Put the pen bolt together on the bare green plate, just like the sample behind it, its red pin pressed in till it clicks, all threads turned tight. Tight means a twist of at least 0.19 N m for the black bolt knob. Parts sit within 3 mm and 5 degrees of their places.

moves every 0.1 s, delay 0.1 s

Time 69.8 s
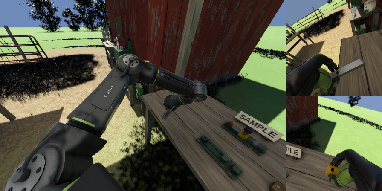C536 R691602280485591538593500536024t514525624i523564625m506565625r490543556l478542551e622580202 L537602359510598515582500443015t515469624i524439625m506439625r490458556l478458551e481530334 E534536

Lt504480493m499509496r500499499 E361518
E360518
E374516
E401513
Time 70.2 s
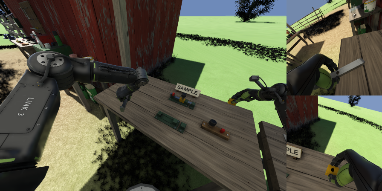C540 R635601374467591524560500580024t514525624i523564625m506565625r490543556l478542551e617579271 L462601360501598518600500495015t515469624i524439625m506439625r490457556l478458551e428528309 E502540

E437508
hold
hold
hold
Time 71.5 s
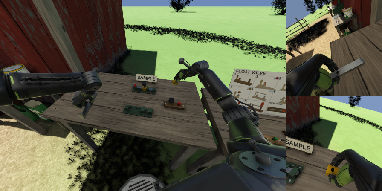C543 R557602400461591511527500596024t514525624i523564625m506565625r490543556l478542551e599584304 L422604344502599517600500490015t515469624i524439625m506439626r490457555l478458550e401528277 E482543

R451505466e495514496 L508507513501532500500e490502493
R452505467499499500500e492513498 L507507513500532500500e489505494
R452504467499498500500e489513501 L508507513500532500500e489506494
R452504466500498500500e486514502 L508507513501532500500e490507494
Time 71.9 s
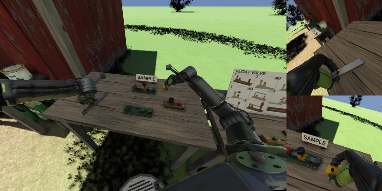C543 R539604388461591510526500597024t514525624i523564625m506565625r490543556l478542551e597588303 L425607350509599515587500450015t515469624i524439625m506438626r490457555l478458550e398529275 E482543

R452505466500498500500 L508507512501532500500e490508494
R452504467 L508507512500532500500e491509495
R451504467500498500500 L508507513500532500500e494510498
R451504466 L508507514501531500500e496511500
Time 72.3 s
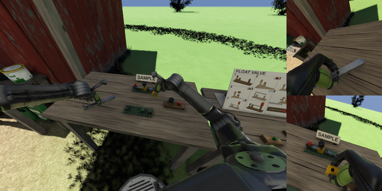C543 R518607374460591510524500597024t514525624i523564625m506565625r490543556l478542551e590594304 L430612355514599508554499416015t515469624i524439625m506438626r490457555l478458550e394532273 E482543

R452505466 L508507514501531500500e499512503
R453505467500499500500e471509509 L509507513500531499500e502512505
R459504471499498500500e478499511 L509505512500530499500e505515506
R467504476e484493513 L509504511501528500500
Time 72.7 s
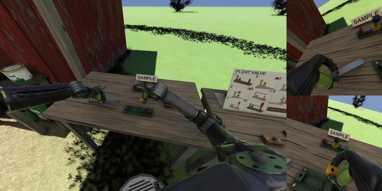C543 R498610360460591509522500598024t514525624i523564625m506565625r490543556l478542551e578600307 L434616361517599501511499401015t515469624i524439625m506438626r490457555l478458550e393537273 E482543

R476509483e491493510 L508503509501523500500
R485514489500499501500e498495505 L506503506501517500500
R494517494e502499500 L503500503501510500500
R499518497
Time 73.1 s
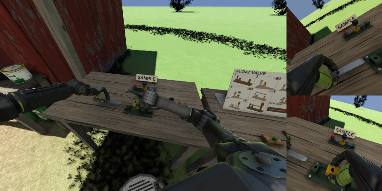C543 R488616354459591508520500598024t514525624i523564625m506565625r490543556l478542551e575597310 L437619365517598496480500402015t515469624i524439625m506438626r490457555l478458550e395546276 E482543

R501513498500500500500
hold
hold
hold
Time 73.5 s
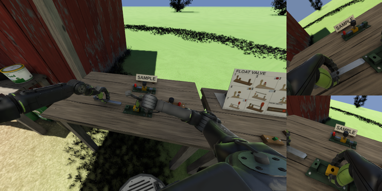C543 R488619354459591508520500598024t514525624i523564625m506565625r490543556l478542551e575598309 L436618365517599497479500402015t515469624i524439625m506438626r490457555l478458550e394547276 E482543

hold
hold
R502499499 L501497498
hold
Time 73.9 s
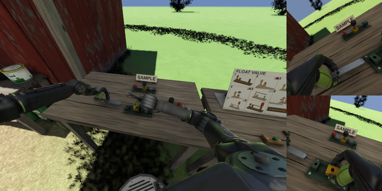C543 R489619354459591508520500598024t514525624i523564625m506565625r490543556l478542551e575598309 L437618365517598497479500402015t515469624i524439625m506438626r490457555l478458550e394547276 E482543

L501497499
hold
hold
R501499498502500500500 L502499498
R501499497505500500500e503498500 L503501497499500500500
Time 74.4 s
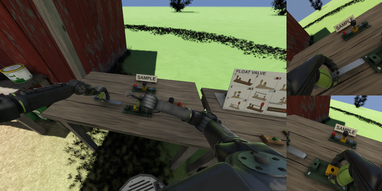C543 R489619354459591508520500598024t514525624i523564625m506565625r490543556l478542551e576598309 L437618365517599497479500402015t515469624i524439625m506438626r490457555l478458550e394547276 E482543

R501500497507500499500e509482509 L505504496499499500500
R503501497508500499500e514463519 L506505496
R504501497507500500500e512452523 L507506496500499499500
R505502498505501500500m500491497e507455520 L507508495
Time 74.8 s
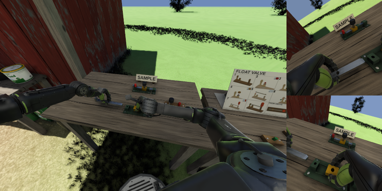C543 R490621353460590518520490597024t514525624i523564625m506565625r490543556l478542551e581586315 L439621364517598496480499402015t515469624i524439625m506438626r490457555l478458550e395547277 E482543

R505502499e503471512 L506506496500498499500
R503502498 L505505496t504481493m499509496
R501501498497499500500 L504503497
R500501498494499501500 L503501497
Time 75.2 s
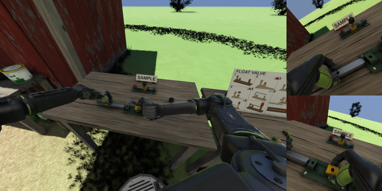C543 R491622353460589520521487597024t514525624i523564625m506565625r490543556l478542551e582578318 L441625363518598496482499402015t515469624i524439625m506439626r490457555l478458550e396548277 E482543

R501501500493500501500
R502501501493500501500
R502500501495500501500
R503500500
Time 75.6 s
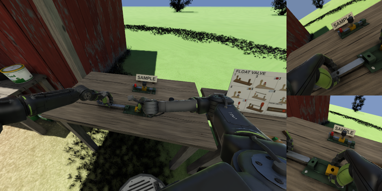C543 R491622353459590512521496598024t514525624i523564625m506565625r490543556l478542551e582577318 L442626362519598496482499402015t515469624i524439626m506439625r490457555l478458550e396548278 E482543

hold
hold
L503497498501501499500
L505497497
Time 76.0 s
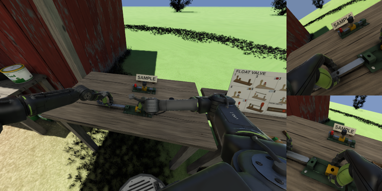C543 R492623354458590510521498598024t515525624i523564626m506565625r490543556l478542551e583577318 L442626362519598496482499402015t515469624i524439626m506439625r490457555l478458550e396548278 E482543

L507497496501501500500
L508497497
L508497498
R501499499 L507497498
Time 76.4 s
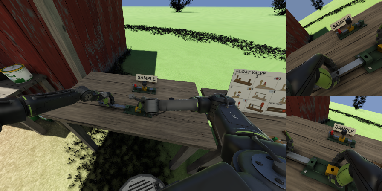C543 R492623354459590511521498598024t515525624i523564626m506565625r490543556l478542551e583577318 L444626362519598497481500402015t515469624i524439626m506439625r490457555l478458550e396548278 E482543

L505497498
hold
hold
Lt502481493i498513495
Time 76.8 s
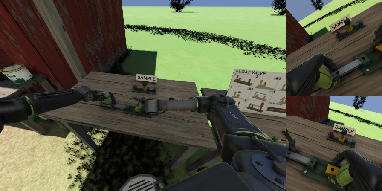C543 R492623354459590510521498598024t515525624i523564626m506565625r490543556l478542551e583577318 L446626361519598497481501402015t516469624i524439626m506439625r490457555l478458550e397547278 E482543

L501497498
L508497497
L517497495
L523497494e511493508
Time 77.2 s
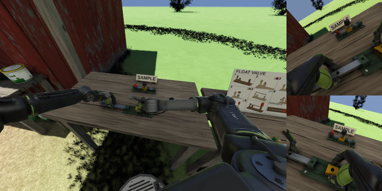C543 R492623354459590510521498598024t515525624i523564626m506565625r490543556l478542551e583577318 L450626361519598497481501402015t515469624i524440625m506439625r490457555l478458550e399546279 E482543

L525498494e513493509
L526497494e513493508
L525497493
L521497494
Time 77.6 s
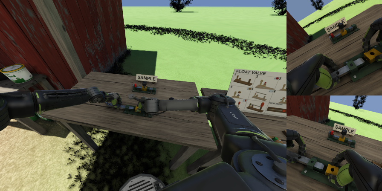C543 R492622354458590510521498598024t515525624i523564626m506565625r490543556l478542551e583577318 L459625359519598497481501402015t515469624i524440625m506439625r490457555l478458550e402543282 E482543

L518497495
L511497497
hold
L500497498
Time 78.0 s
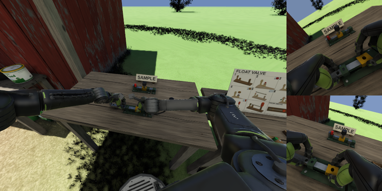C543 R492622354458590510521498598024t515525624i523564626m506565625r490543556l478542551e583577318 L465625358519598497481500402015t515469624i524440625m506439625r490457555l478458550e405543284 E482543

hold
L500499498t502485496i498509497m500506498
Lt501495499i499503499m500502499
Lt500501500i500499500m500499500
Lt500503500i500497500m500497500
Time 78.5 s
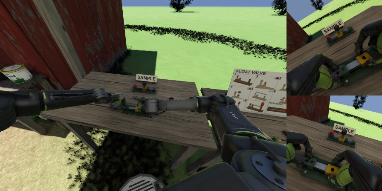C543 R492622354458590510521498598024t515525624i523564626m506565625r490543556l478542551e583577318 L465626358519598497481500402016t515470624i523439625m506439626r490457555l478458550e405543284 E482543

Lt500505500i500495500m500495500
Lt500509500i500489500m500490500r500502504l500501504
Lt500505500i500492500m500492500r500501503l500501503
Lr500502507l501502506
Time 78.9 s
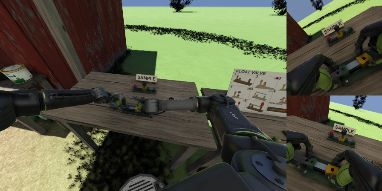C543 R492622354458590511521498598024t515525624i523565626m506565626r490543556l478542551e583577318 L465625358519598497481501402031t515477624i524431625m506431626r490458558l478459552e405543284 E482543

Lm500499500r500501504l500501503
hold
L500497499r500500502l500500502
L500487499
